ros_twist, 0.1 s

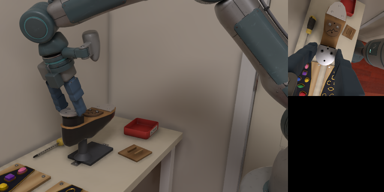R 582 183 181, -5 -38 -92, -99 -9 10, 53. Camera 50 686 438, 52 -80 -28, -83 -55 4

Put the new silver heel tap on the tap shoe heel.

twist: {linear: {x: 0.008, y: -0.007, z: -0.023}, angular: {x: 0.00, y: 0.00, z: 0.00}}
gripper: {position: 0.043}
